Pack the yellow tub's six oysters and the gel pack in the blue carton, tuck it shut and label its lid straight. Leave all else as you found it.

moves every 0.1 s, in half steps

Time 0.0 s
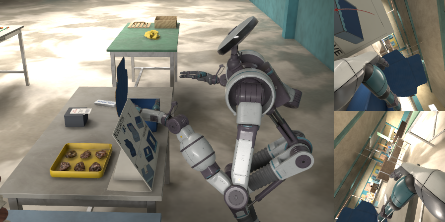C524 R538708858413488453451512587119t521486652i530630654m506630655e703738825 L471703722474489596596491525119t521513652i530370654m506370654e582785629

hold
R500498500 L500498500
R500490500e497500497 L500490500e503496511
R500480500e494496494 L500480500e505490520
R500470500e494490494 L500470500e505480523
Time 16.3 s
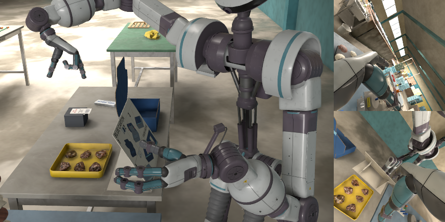C524 R395635637496597476600505503085t521486652i522629653m508555593e459562707 L477634456406489534535491593119t521513652i530370654m506370654e607717510

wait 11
R504516496503500503500t500502501i500491502
R510536493506500509500t500505501i500488502
R513562487511496514500t500508501i500486501
R514580483514494520500t500511501i500488500e499494496
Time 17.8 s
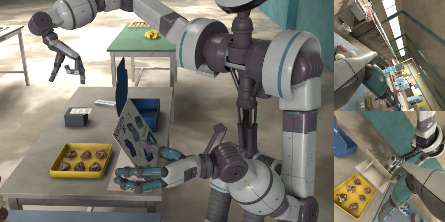C524 R396640637492597478600509503078t522489652i522619655m508555593e459562708 L477634456406489534535491593119t521513652i530370654m506370654e607717510

R513596479517492520500t500512501i500489500e486502488
R509602478518490519500i500490499
R506606480514488514500t500505499i500491495
R506606486511486512500t500506499
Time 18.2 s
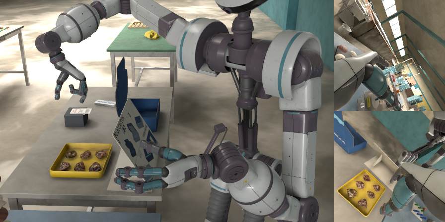C524 R398662633480597490597522513056t522502654i522603653m508555593e455566705 L477634456406489533534491593119t521513652i530370654m506370654e607717511

R507606493508488506500t499509499i500496493
R506606494507488502500t500509498i500498496
R501606496504488499500t500509494
R497608494503486497500t500505495
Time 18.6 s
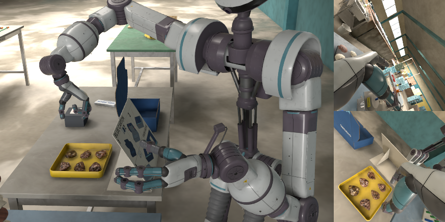C524 R399684632479597493595522523043t522513651i522599647m508555593e448578703 L477634456406489533534491593119t521513652i530370654m506370654e607717510

R493606493504484493500t500504497i500499500
R489606491506482489500t500499501i500501500
R489598491507482485500t498501497
R490586493510482482500t500501497i500501500
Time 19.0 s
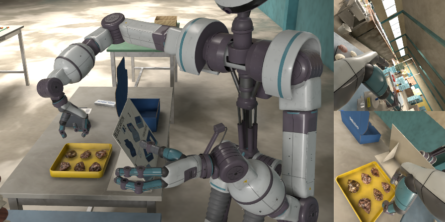C524 R398703630486599493593516533041t522516649i522599646m508555593e441601700 L477634456406489533534491593119t521513652i530370654m506370654e607717510

R493562496510486487500t501501496
R494540497509492492500
R497516500
hold
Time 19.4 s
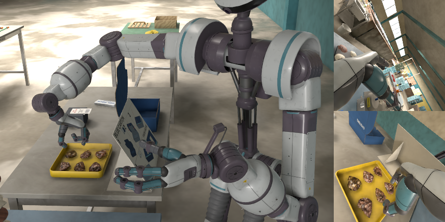C524 R397715630496600498591505541040t522517645i522600646m508555593e439618696 L477634456406489534534491593119t521513652i530370654m506370654e607717510

hold
R500500500500500500500
hold
R501508499500498500500t499497505i499503505
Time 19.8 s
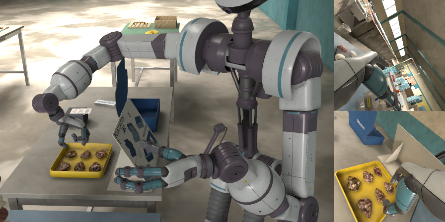C524 R397715630495600498591505541040t522517645i522600646m508555593e439618696 L477634456406489534535491593119t521513652i530370654m506370654e607717510

R503518497500496500500t499496508i499504508
R506538494500494500500t496497507
R506560494500492500500t497499504i500501503
R507576493500490500500t500499502
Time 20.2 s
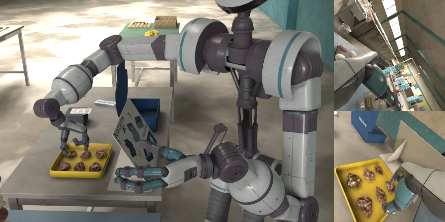C524 R398722629496600498589505545046t519513653i521604654m508555593e439624694 L477634456406489534534491593119t521513652i530370654m506370654e607717510

R507582493500490500500
R506574494t503499500
R504560499501496501500
R501542499
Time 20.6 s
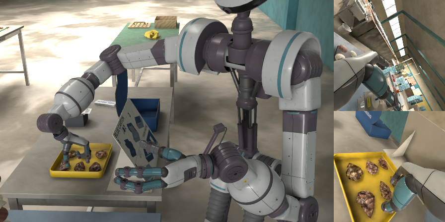C524 R399736628496600497587504549047t521512653i521604654m508555593e439634691 L477634456406489534534491593119t521513652i530370654m506370654e607717510

R500530500
R500520500
R500510500
hold
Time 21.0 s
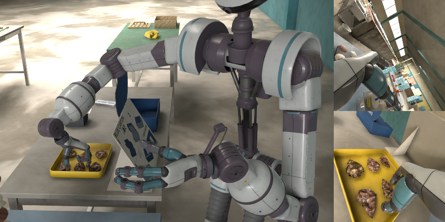C524 R399741628496600498587505550047t522512653i521604654m508555593e440637690 L477634456406489534534491593119t521513652i530370654m506370654e607717510

hold
R499512499t500502497i501497494
R499518499t501506490i502493488
R499526499t502510483i503489484
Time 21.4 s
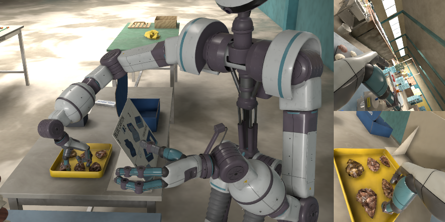C524 R399742628496600498587504550042t522515650i522601648m508555593e440639689 L477634456406489534535491593119t521513652i530370654m506370654e607717510

R497524500t502509483i503490487
R499514499t501508489i502491492
R500506500t500508495i501490497
Rt500508499i500502500
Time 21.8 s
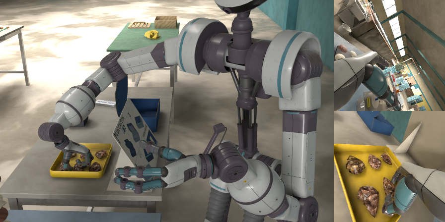C524 R399746628496600498587505550027t524525634i525590635m508555593e440641689 L477634456406489534534491593119t521513652i530370654m506370654e607717510

Rt500501500i500498499m500500499
R500502500t501503500i501496498m500500496
Rt500503499i501491497
Ri501493498m500500496
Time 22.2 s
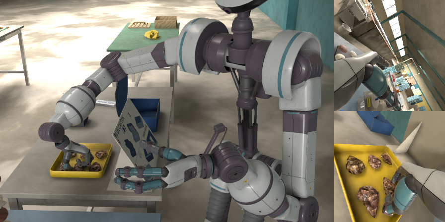C524 R399746628495600498587505550026t524525635i525589634m508555590e440641689 L477634456406489534535491593119t521513652i530370654m506370654e607717510

Rt501507497i501493499m500500496
Rm500500496
Rm500500496
Rm501500496
